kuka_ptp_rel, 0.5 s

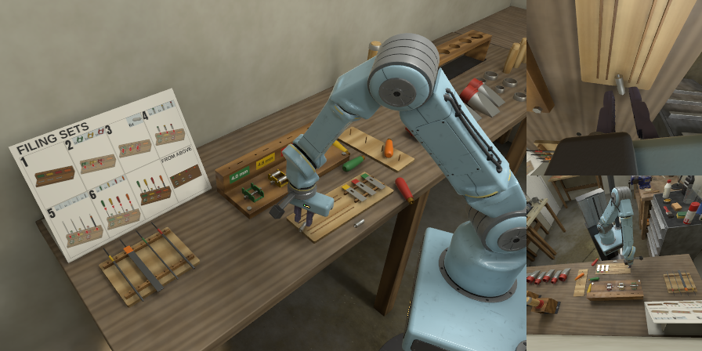R joints -23 35 -26 122 22 34 62, 485 18 45, 0 0 -100, -99 12 0, 20. Torso joints 478. Camera 260 765 819, 31 -71 -63, -92 -39 -1

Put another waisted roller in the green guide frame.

PTP_REL {A1 1.61, A2 1.85, A3 2.25, A4 1.04, A5 3.17, A6 -3.60, A7 -1.06}
